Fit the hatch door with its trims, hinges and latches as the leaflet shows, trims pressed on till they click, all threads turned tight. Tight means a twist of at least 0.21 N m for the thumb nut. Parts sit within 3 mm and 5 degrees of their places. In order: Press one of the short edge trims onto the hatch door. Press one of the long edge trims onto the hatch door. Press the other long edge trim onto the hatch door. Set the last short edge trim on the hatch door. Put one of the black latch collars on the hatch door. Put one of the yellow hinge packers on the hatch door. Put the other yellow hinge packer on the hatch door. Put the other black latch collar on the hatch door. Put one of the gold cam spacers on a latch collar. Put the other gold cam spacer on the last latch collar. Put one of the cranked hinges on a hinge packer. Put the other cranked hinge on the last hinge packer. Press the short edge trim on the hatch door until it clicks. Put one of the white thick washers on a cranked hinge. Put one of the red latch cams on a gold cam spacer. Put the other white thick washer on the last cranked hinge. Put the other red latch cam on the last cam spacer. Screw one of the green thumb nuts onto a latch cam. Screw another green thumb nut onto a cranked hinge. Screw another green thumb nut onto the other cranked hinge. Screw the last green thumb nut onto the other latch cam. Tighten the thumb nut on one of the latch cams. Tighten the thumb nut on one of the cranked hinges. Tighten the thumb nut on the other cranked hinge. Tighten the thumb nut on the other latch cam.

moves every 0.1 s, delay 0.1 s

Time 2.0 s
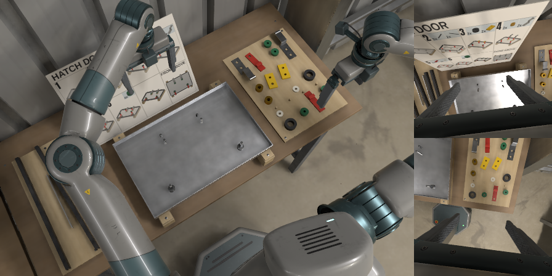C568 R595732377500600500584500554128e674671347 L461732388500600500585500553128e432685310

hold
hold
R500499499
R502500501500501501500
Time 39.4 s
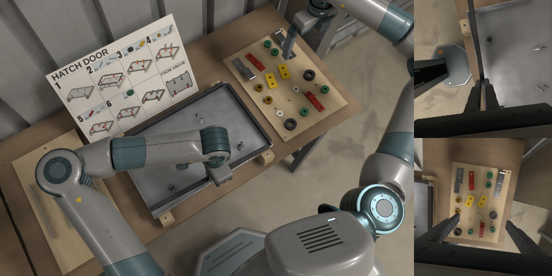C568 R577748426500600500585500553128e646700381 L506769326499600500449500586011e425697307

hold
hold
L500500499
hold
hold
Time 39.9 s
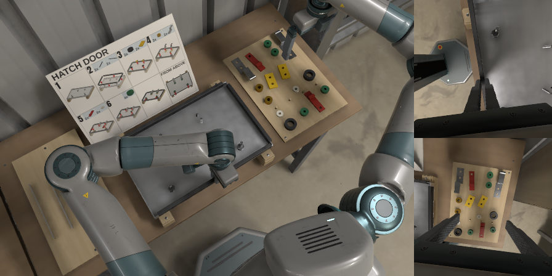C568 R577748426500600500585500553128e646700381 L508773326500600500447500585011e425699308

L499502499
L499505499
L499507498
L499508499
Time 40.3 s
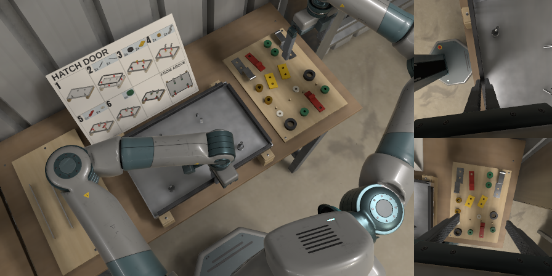C568 R577748426500600500585500553128e646700381 L508774326500600500447500585011e425700308

L499508498
L500508499
L500509498
L500510499
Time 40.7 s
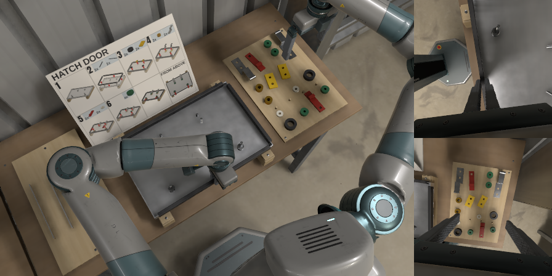C568 R577748426500600500585500553128e646700381 L508777326500600500447500585011e425702308

L500512499
L500515499
L500515499
hold
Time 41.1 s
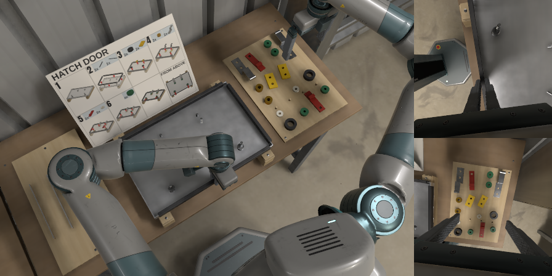C568 R577747426500600500585500553128e646700381 L508778326500600500447500585011e425703308

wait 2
L499508498
L500504498
L500501498
L500498498
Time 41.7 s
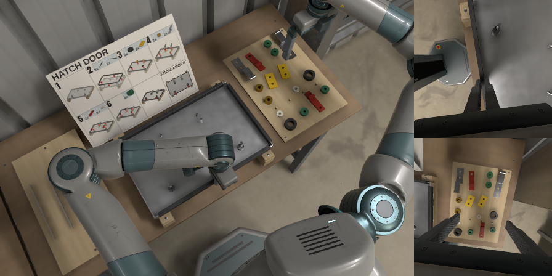C568 R577748426500600500585500553128e646700381 L508778326500600500447500585011e425703308

hold
hold
hold
hold
L500498498500500500515
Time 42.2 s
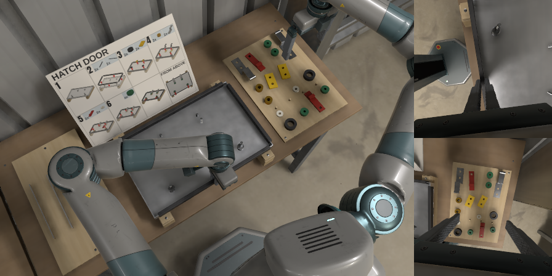C568 R577748426500600500585500553128e646700381 L508778326500600500447500585011e425703308

hold
hold
L499499499
hold
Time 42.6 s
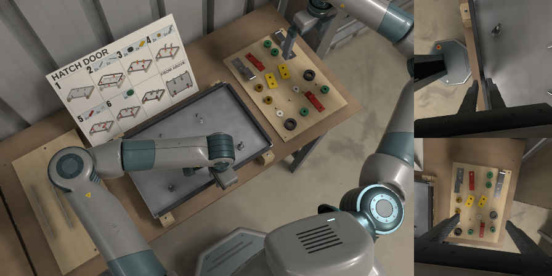C568 R577748426500600500585500553128e646700381 L508778326500600500447500585026e425703308

hold
hold
hold
L492486498500504500500
L482472497500508500500
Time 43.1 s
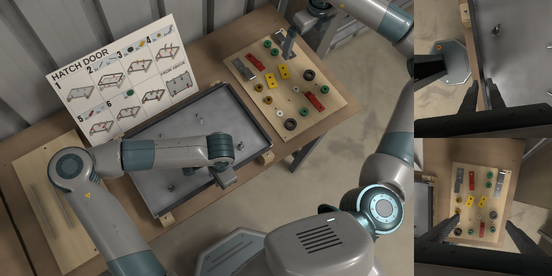C568 R577748426500600500585500553128e646700381 L507777326500600500448500585026e425702308

L461466496500517500500
L442469494500525500500
L427478492500531500500e447493441
L421486492500534500500e448499435
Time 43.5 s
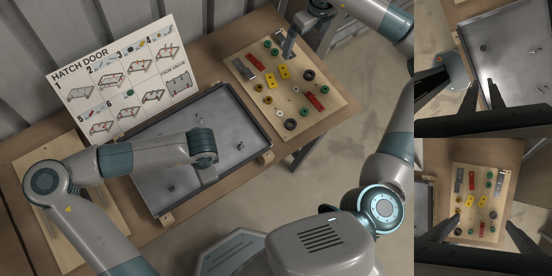C568 R577748426500600500585500553128e646700381 L493767325500600500467500594026e416697299

L418494492500535500500e451506431
L418498492500535500500e458509431
L418502492500536501500
L418506492500536501500
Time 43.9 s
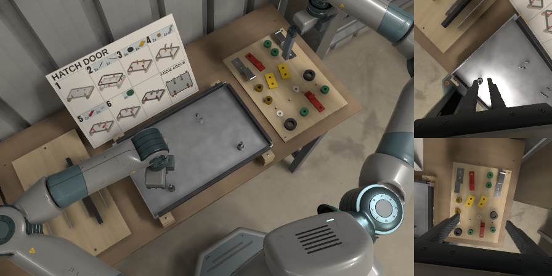C568 R577748426500600500585500553128e646700381 L461765323501600500513500599026e395699269

L419509492500536501500
L419511492500535501500
L419513492500535501500e486510449
L420516492500535501500
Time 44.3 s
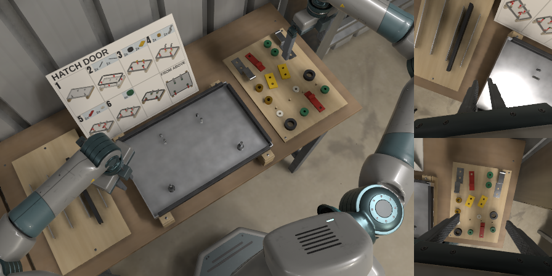C568 R577748426500600500585500553128e646700381 L433769320501600500553500585026e387704248

L425518493500533501500
L432520494501530501500
L446521495501524501500
L461521496501518501500
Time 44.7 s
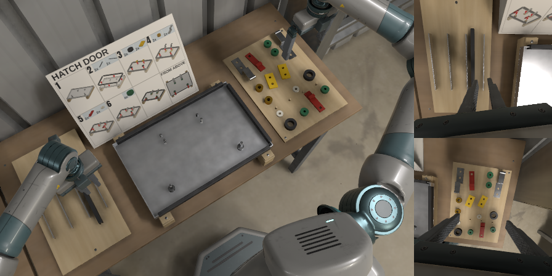C568 R577747426500600500585500553128e646700381 L409775318501600500579499561026e385708236

L478515498
L491508499500505501500
hold
hold
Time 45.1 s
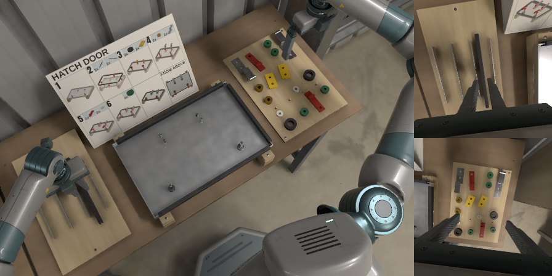C568 R577748426500600500585500553128e646700381 L403780318501600500585499553026e385710234

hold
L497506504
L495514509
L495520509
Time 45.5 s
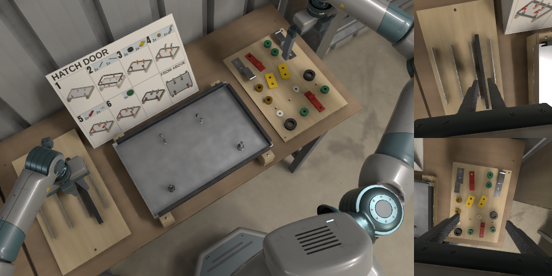C568 R577747426500600500585500553128e646700381 L403781319500600500585500553026e385710235

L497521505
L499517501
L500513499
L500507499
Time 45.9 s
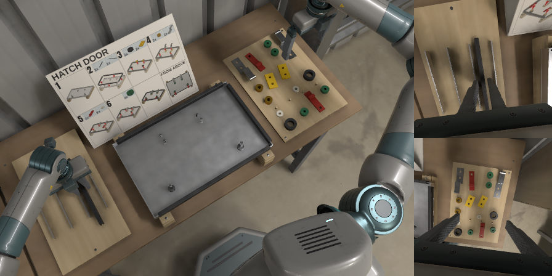C568 R577748426500600500585500553128e646700381 L402788321500600500585500553026e385714237

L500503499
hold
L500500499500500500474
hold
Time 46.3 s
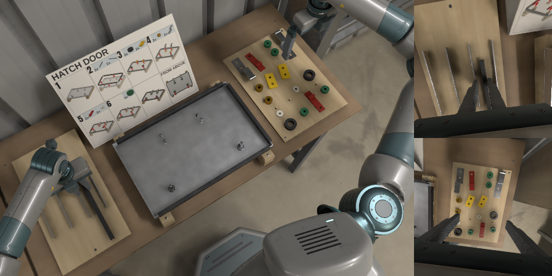C568 R577748426500600500585500553128e646700381 L402789321500600500585500553014e385714237

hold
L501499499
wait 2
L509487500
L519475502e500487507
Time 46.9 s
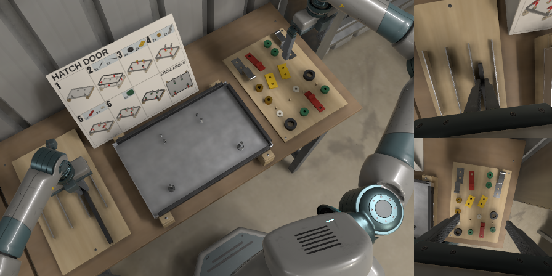C568 R577748426500600500585500553128e646700381 L402789321500600500585500553011e385714237

L537466504
L552465505
L564469507500500500500
L567474507
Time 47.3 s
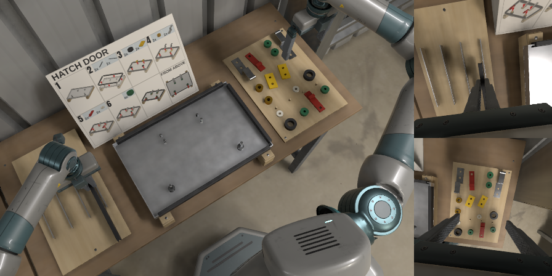C568 R577747426500600500585500553128e646701381 L412780322500600500585500553011e386710241

L564480507
L557486506
L545494504
L533500502
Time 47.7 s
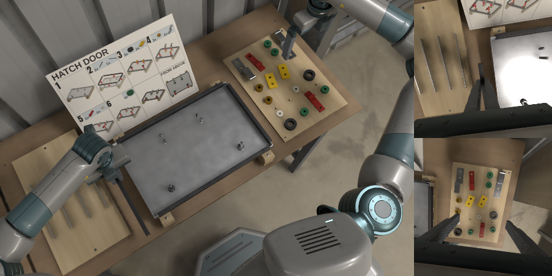C568 R577748426500600500585500553128e646701381 L434772325499600501585500553011e388706253

L519502501
hold
hold
hold
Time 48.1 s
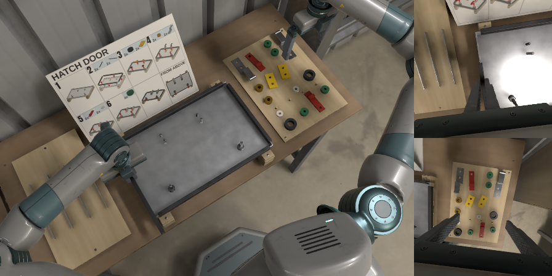C568 R577748426500600500585500553128e646701381 L443773326500600500585500553011e390707259

hold
L500503498
L500506498499500499500
L500509498
L499509499
